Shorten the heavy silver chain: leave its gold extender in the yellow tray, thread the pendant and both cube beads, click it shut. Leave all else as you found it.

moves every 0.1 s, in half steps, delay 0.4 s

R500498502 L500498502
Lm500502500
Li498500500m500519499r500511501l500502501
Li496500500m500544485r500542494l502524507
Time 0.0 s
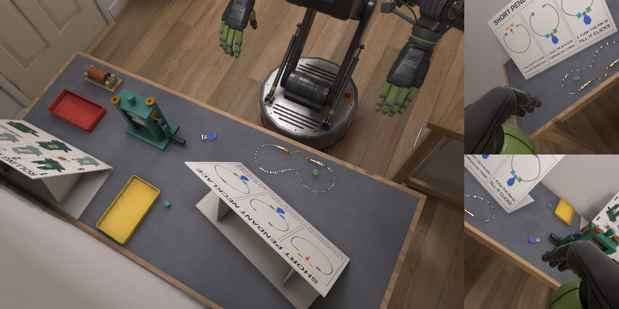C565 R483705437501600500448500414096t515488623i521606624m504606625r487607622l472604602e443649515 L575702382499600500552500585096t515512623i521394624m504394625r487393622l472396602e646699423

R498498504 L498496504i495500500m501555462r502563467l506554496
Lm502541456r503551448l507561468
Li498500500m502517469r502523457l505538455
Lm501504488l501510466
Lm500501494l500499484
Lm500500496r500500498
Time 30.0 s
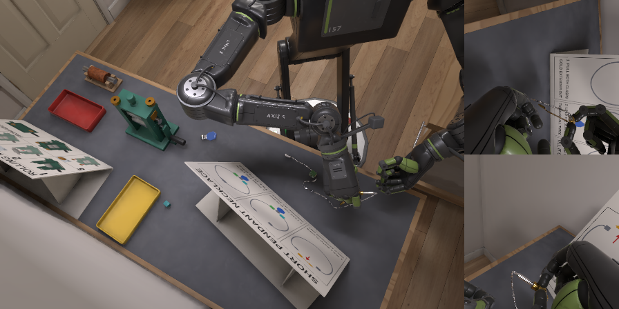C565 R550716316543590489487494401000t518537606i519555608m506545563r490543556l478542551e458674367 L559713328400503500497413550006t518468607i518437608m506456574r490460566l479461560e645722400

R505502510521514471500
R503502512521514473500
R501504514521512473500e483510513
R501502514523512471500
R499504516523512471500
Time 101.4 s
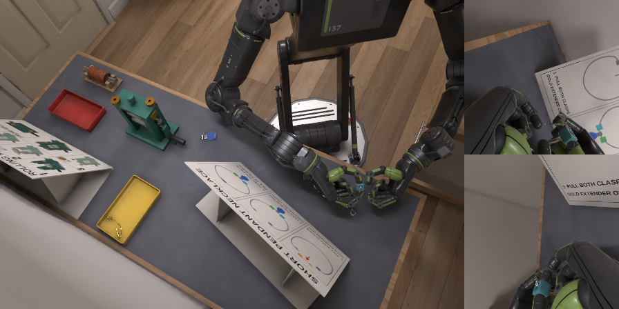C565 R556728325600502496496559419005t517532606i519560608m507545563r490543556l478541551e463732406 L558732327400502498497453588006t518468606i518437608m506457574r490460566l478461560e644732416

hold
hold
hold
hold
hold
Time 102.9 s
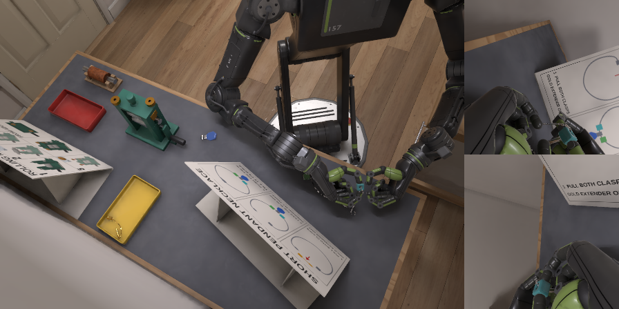C565 R556728325600502496496559419005t517532606i519560608m507545563r490543556l478541551e463732406 L558732327400502498497453588006t518468606i518437608m506457574r490460566l478461560e644732416

hold
hold
hold
hold
hold
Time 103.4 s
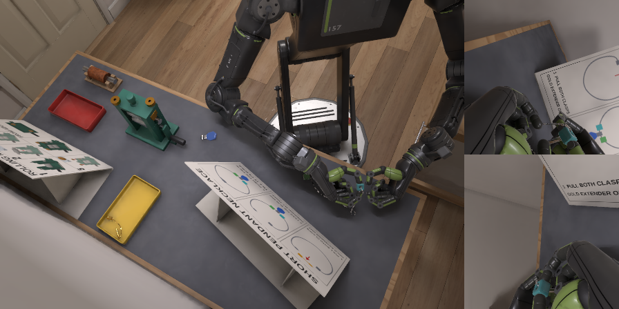C565 R556728325600502496496559419005t517532606i519560608m507545563r490543556l478541551e463732406 L558732327400502498497453588006t518468606i518437608m506457574r490460566l478461560e644732416

hold
hold
hold
hold
hold
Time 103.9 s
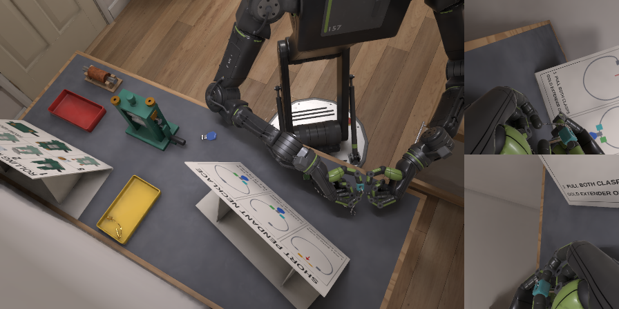C565 R556728325600502496496559419005t517532606i519560608m507545563r490543556l478541551e463732406 L558732327400502498497453588006t518468606i518437608m506457574r490460566l478461560e644732416

hold
hold
hold
hold
hold
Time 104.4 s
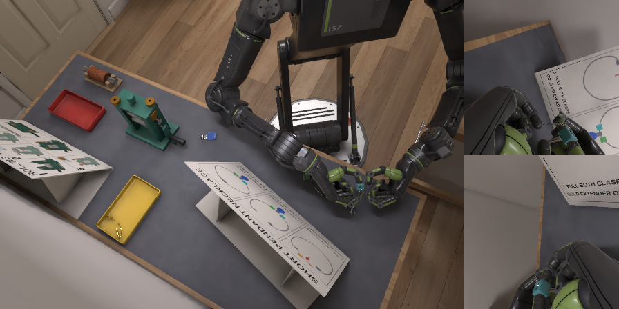C565 R556728325600502496496559419005t517532606i519560608m507545563r490543556l478541551e463732406 L558732327400502498497453588006t518468606i518437608m506457574r490460566l478461560e644732416

hold
hold
hold
hold
hold
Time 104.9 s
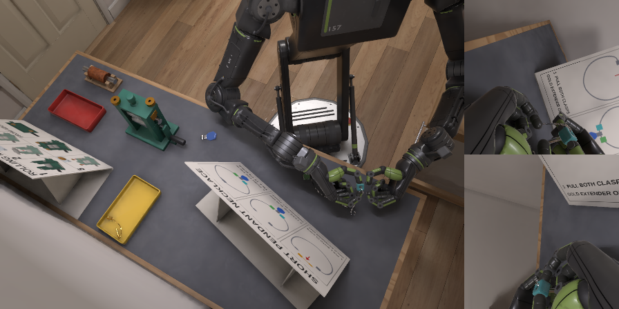C565 R556728325600502496496559419005t517532606i519560608m507545563r490543556l478541551e463732406 L558732327400502498497453588006t518468606i518437608m506457574r490460566l478461560e644732416

hold
hold
hold
hold
hold
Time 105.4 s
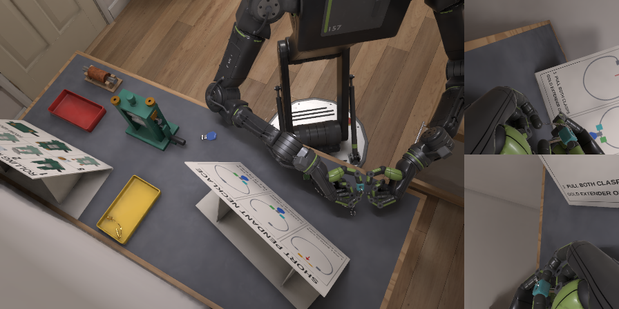C565 R556728325600502496496559419005t517532606i519560608m507545563r490543556l478541551e463732406 L558732327400502498497453588006t518468606i518437608m506457574r490460566l478461560e644732416

hold
hold
hold
hold
hold
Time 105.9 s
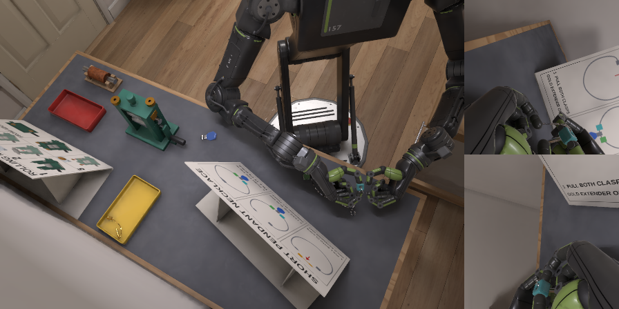C565 R556728325600502496496559419005t517532606i519560608m507545563r490543556l478541551e463732406 L558732327400502498497453588006t518468606i518437608m506457574r490460566l478461560e644732416

hold
hold
hold
hold
hold
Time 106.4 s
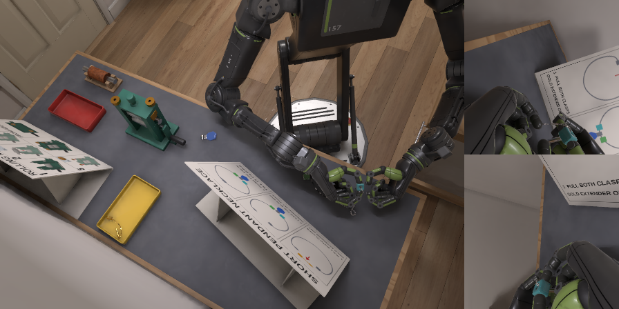C565 R556728325600502496496559419005t517532606i519560608m507545563r490543556l478541551e463732406 L558732327400502498497453588006t518468606i518437608m506457574r490460566l478461560e644732416

hold
hold
hold
hold
hold
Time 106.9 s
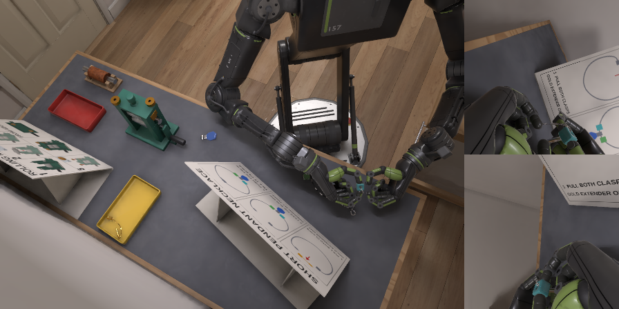C565 R556728325600502496496559419005t517532606i519560608m507545563r490543556l478541551e463732406 L558732327400502498497453588006t518468606i518437608m506457574r490460566l478461560e644732416

hold
hold
hold
hold
hold
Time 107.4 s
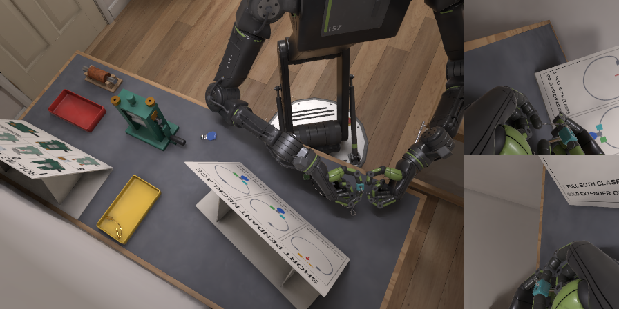C565 R556728325600502496496559419005t517532606i519560608m507545563r490543556l478541551e463732406 L558732327400502498497453588006t518468606i518437608m506457574r490460566l478461560e644732416

hold
hold
hold
hold
hold
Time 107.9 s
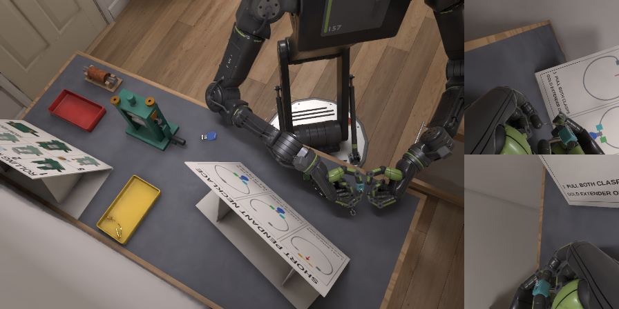C565 R556728325600502496496559419005t517532606i519560608m507545563r490543556l478541551e463732406 L558732327400502498497453588006t518468606i518437608m506457574r490460566l478461560e644732416

hold
hold
hold
hold
hold
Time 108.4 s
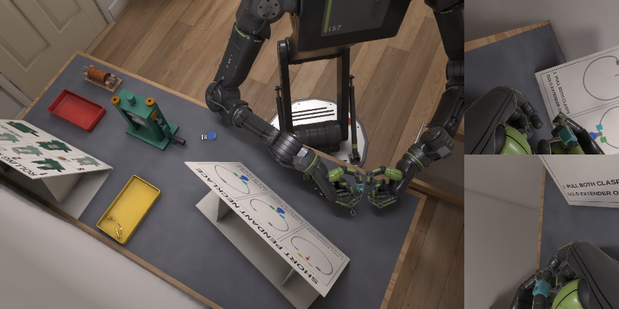C565 R556728325600502496496559419005t517532606i519560608m507545563r490543556l478541551e463732406 L558732327400502498497453588006t518468606i518437608m506457574r490460566l478461560e644732416

hold
hold
hold
hold
L496496502490500502500
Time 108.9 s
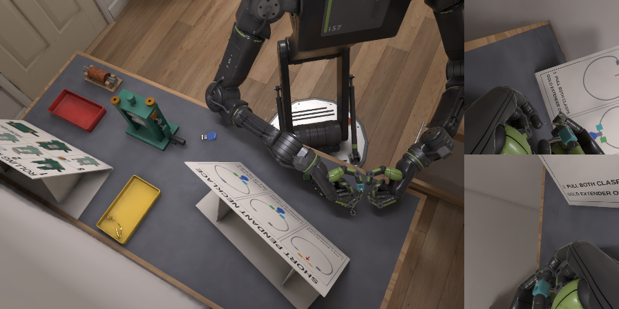C565 R556728325600502496496559419005t517532606i519560608m507545563r490543556l478541551e463732406 L558732327400502498497453588006t518468606i518437608m506457574r490460566l478461560e644732416

L494494502482500501500
L490492502476500501500
L486492501472500503500
L484492501474500503500
L484494501480500501500
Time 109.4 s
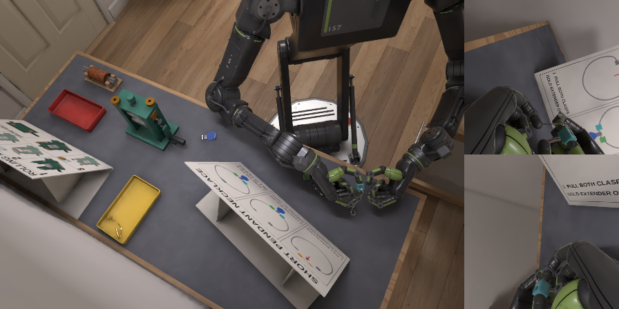C565 R556728325600502496496559419005t517532606i519560608m507545563r490543556l478541551e463732406 L557732327400501497497457590006t518468606i518437608m506457574r490460566l478461560e643733416

L482496501
L480498501496498500500
L486498501
R502498502
hold
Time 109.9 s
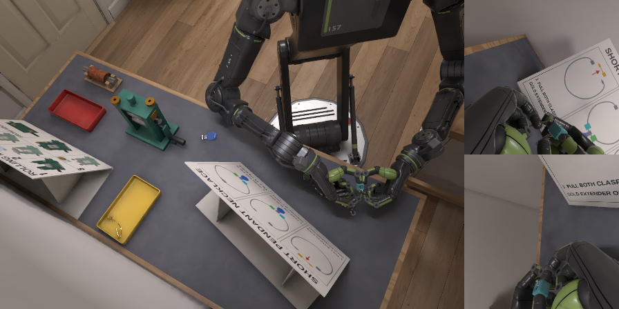C565 R556728325600502496496559419005t517532606i519560608m507545563r490543556l478541551e463732406 L553731327400499497498477597006t518468606i518437608m506457574r490460566l478461560e640735417

L498496502
Li500500501
hold
hold
hold
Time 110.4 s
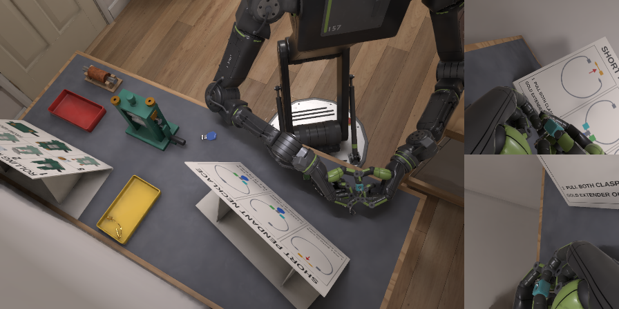C565 R556728325600502496495559419005t517532606i519560608m507545563r490543556l478541551e463732406 L551731327400500496496478597006t518468606i518438607m506457574r490460566l478461560e638735417

hold
hold
Li499499501
hold
hold
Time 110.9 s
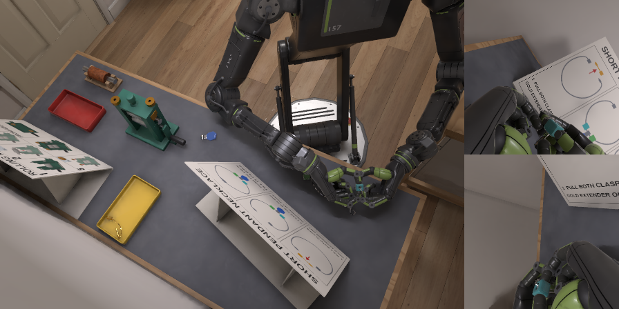C565 R555728325600502496495559419005t517532606i519560608m507545563r490543556l478541551e463732406 L551731327400500496496478597006t518468606i518438607m506457574r490460566l478461560e638735417

hold
hold
Li500499501
Li500499502
hold
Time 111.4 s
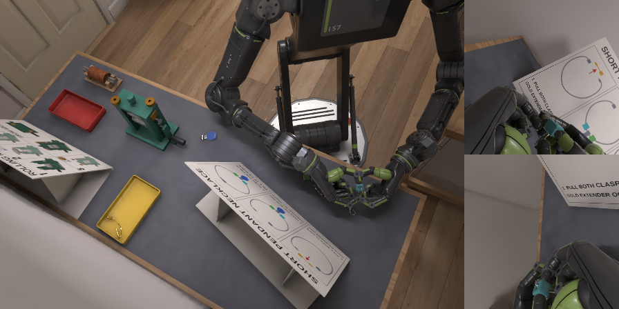C565 R555728325600502496495559419005t517532606i519560608m507545563r490543556l478541551e463732406 L551731327400500496496478597006t518468606i518438607m506457574r490460566l478461560e638735417

hold
Li499499501
hold
hold
hold
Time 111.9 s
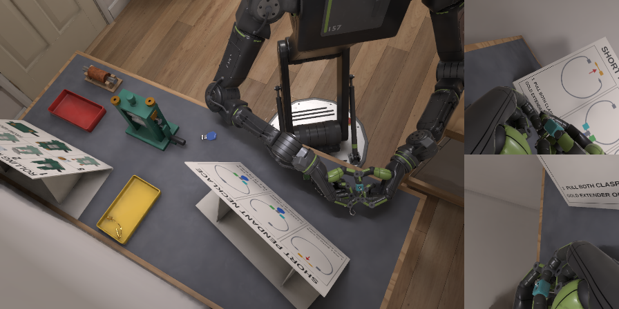C565 R555728325600502496495559419005t517532606i519560608m507545563r490543556l478541551e463732406 L551731327400500496496478597006t518468606i518438608m506457574r490460566l478461560e638735417

hold
hold
Li499499500
hold
hold
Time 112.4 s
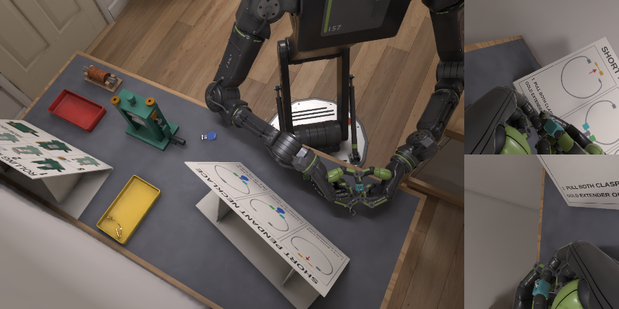C565 R555728325600502496495559419005t517532606i519560608m507545563r490543556l478541551e463732406 L551731327400500496496478597006t518468606i518438608m506457574r490460566l478461560e638735417

hold
hold
hold
hold
hold
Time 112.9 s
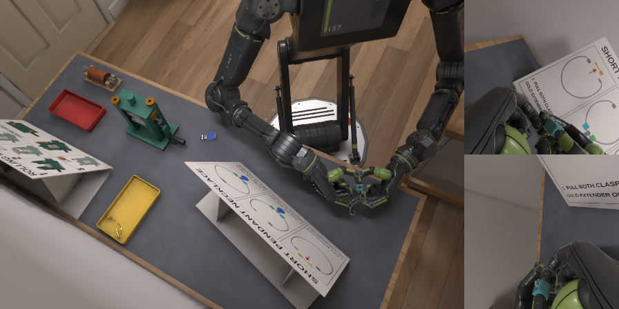C565 R555728325600502496495559419005t517532606i519560608m507545563r490543556l478541551e463732406 L551731327400500496496478597006t518468606i518438608m506457574r490460566l478461560e638735417

hold
hold
hold
hold
hold
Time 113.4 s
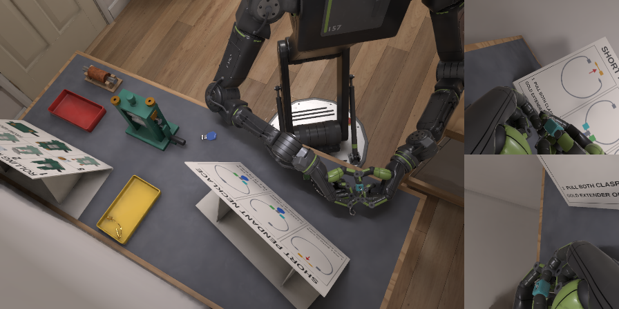C565 R555728325600502496495559419005t517532606i519560608m507545563r490543556l478541551e463732406 L551731327400500496496478597006t518468606i518438608m506457574r490460566l478461560e638735417

hold
hold
hold
hold
hold
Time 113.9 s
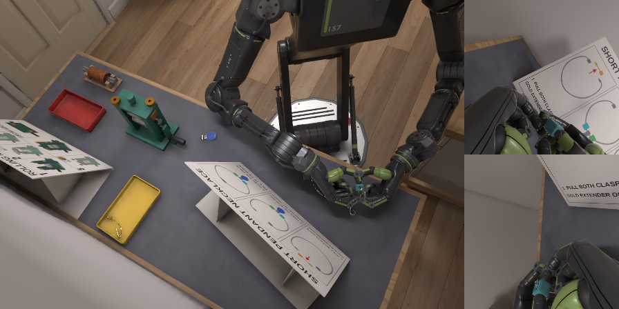C565 R555728325600502496495559419005t517532606i519560608m507545563r490543556l478541551e463732406 L551731327400500496496478597006t518468606i518438608m506457574r490460566l478461560e638735417

hold
hold
hold
hold
hold
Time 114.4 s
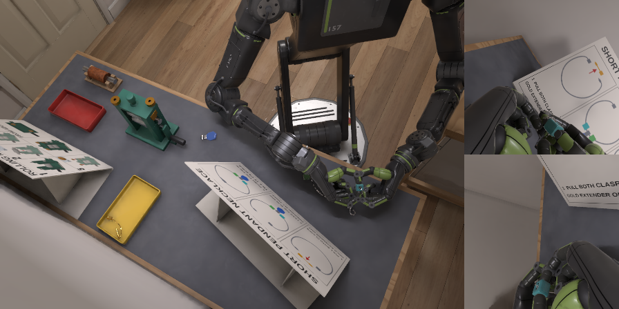C565 R555728325600502496495559419005t517532606i519560608m507545563r490543556l478541551e463732406 L551731327400500496496478597006t518468606i518438608m506457574r490460566l478461560e638735417

Li499498501
hold
hold
hold
hold
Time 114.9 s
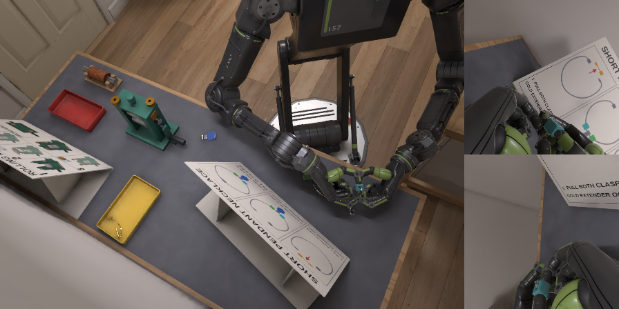C565 R555728325600502496495559419005t517532606i519560608m507545563r490543556l478541551e463732406 L551731327400500496496478597006t518468606i518438608m506457574r490460566l478461560e638735417

hold
Li500499501
hold
hold
hold
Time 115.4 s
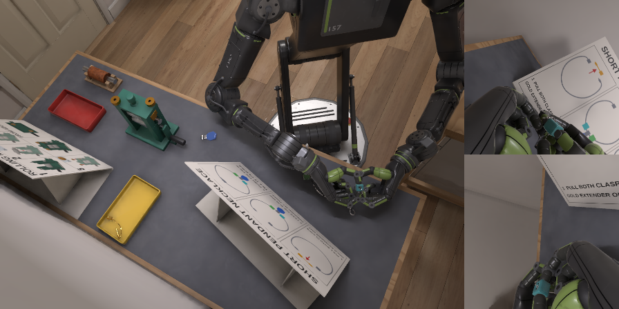C565 R555728325600502496495559419005t517532606i519560608m507545563r490543556l478541551e463732406 L551731327400499496496478597006t518468606i518438608m506457574r490460566l478461560e638735417

R504498504500500500500 Li499499501
hold
hold
hold
hold
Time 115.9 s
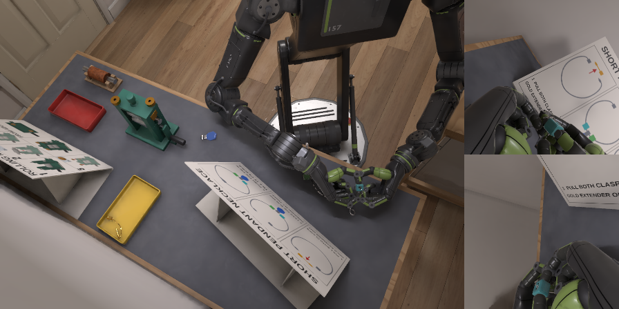C565 R555728325600502496495559419005t517532606i519560608m507545563r490543556l478541551e463732406 L551731327400500496496478597006t518468606i518438608m506457574r490460566l478461560e638735417

hold
hold
hold
hold
hold
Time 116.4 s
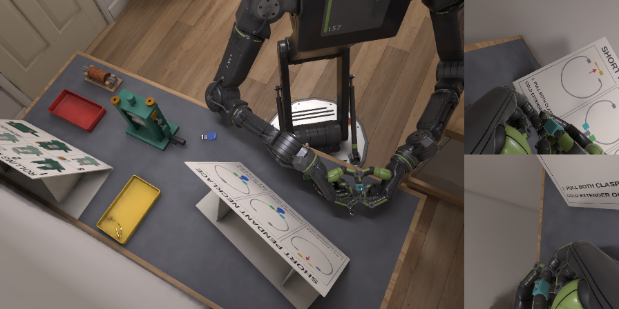C565 R555728325600502495495559419005t517532606i519560608m507545563r490543556l478541551e463732406 L551731327400499496496478597006t518468606i518438608m506457574r490460566l478461560e638735417

hold
hold
hold
hold
hold
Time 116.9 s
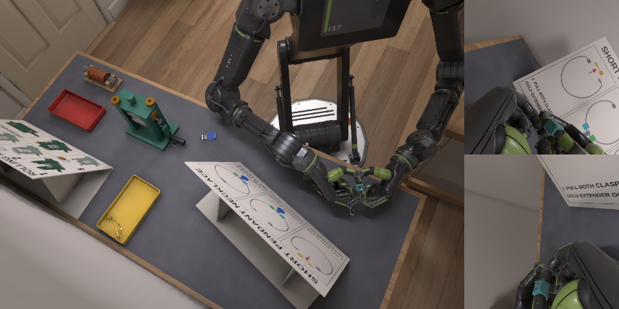C565 R555728325600502495495559419005t517532606i519560608m507545563r490543556l478541551e463732406 L551731327400499496496478597006t518468606i518438608m506457574r490460566l478461560e638735417

hold
hold
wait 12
Li500499501
hold
hold
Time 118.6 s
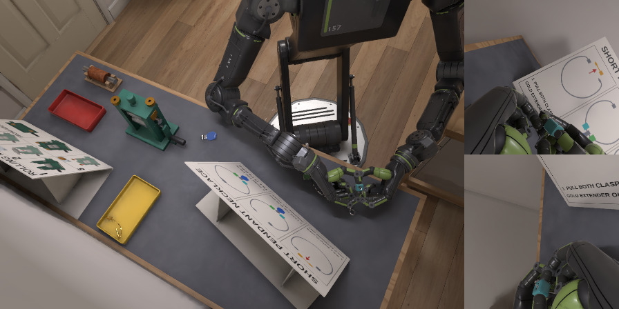C565 R555728325600502495495559419005t517532606i519560608m507545563r490543556l478541551e463732406 L551731327400499496496478597006t518468606i518438608m506457574r490460566l478461560e638735417

L496498502
L494498504
Li499499501
hold
L496496502
hold
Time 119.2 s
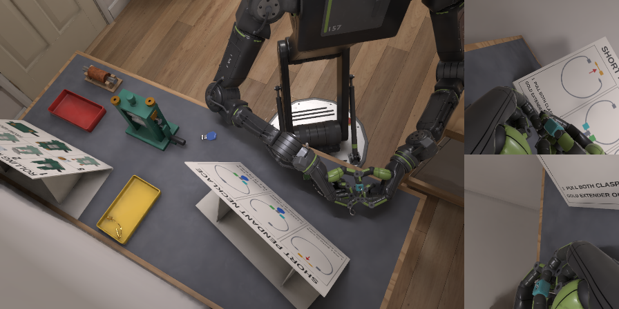C565 R555728325600502495495559419005t517532606i519560608m507545563r490543556l478541551e463732406 L551731327400500496496478597006t518468606i518438608m506457574r490460566l478461560e638735417

hold
Lt500495500i500505500
Li501505500
Li501505500
Li501505500
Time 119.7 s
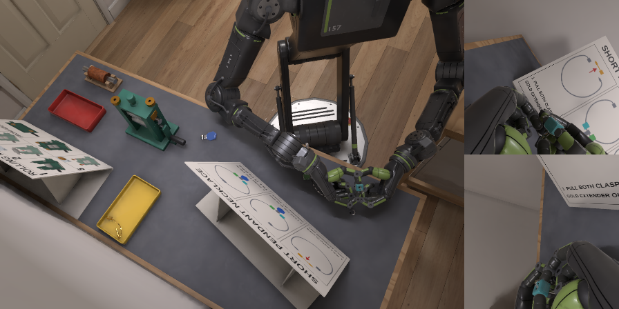C565 R555728325600502495495558419005t517532606i519560608m507545563r490543556l478541551e463732406 L551731327400499496496477597006t518468606i518438608m506457574r490460566l478461560e638736417

Li501505500
Lt500499500i501505499
Lt500504500i501506499
hold
Lt500503500i500505499
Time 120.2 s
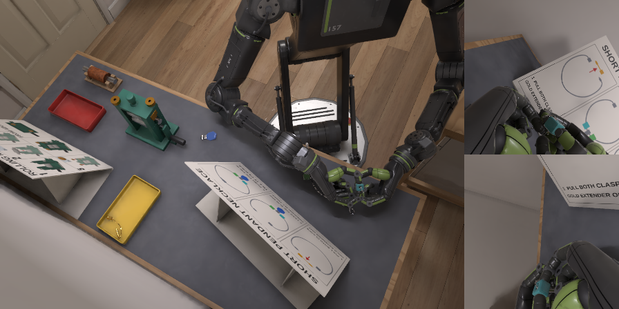C565 R556728325600502495495558419005t517532606i519560608m507545563r490543556l478541551e463732406 L551731327400499496496477597000t518463606i519444609m506457574r490460566l478461560e638736417

Lt500499500i500501500
Lt501490496i502508495m500500498r500500498l501500498
Lt502482490i503514489m500500497r500500497
Lt503478486i505519485m500500497l501500497
Lt503477485m500500497r500500497
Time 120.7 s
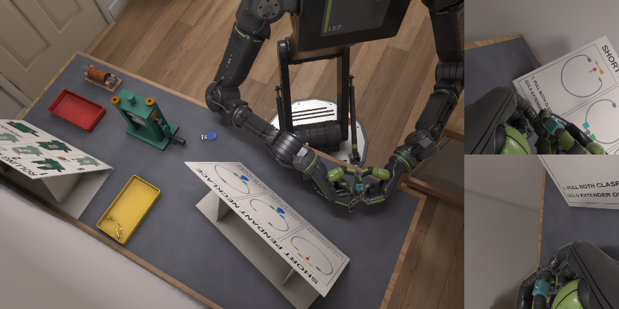C565 R556728325600502495495558419005t517532606i519560608m507545563r490543556l478541551e463732406 L550731327400499496497477597000t518466606i519450608m506457574r490460566l478461560e638736417

Lm500500497r500500497l501500498
Lt503476484i505519485m500500497r500500497l500500498
Lm500500497r500500497l500500498
Lt503476483i505519484m500500497l500500498
Li505520484m500500497r500499497l500499498
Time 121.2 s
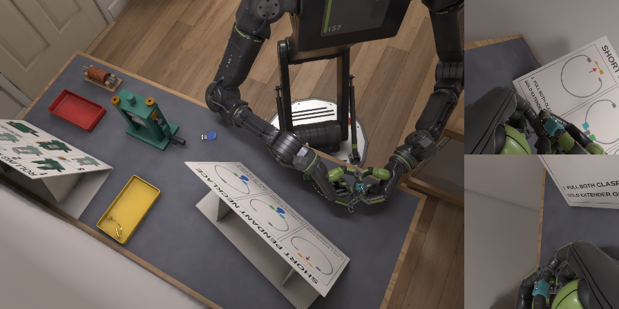C565 R556728325600502496495558419006t517532607i519560608m507545563r490543556l478541551e463732406 L551731327400499496497477597000t518465608i519450607m506456570r490460562l479461556e638736417

hold
Lm500500497r500499498l500499498
hold
hold
Lt503475482i505520483m500499499r500499499l500499499
hold
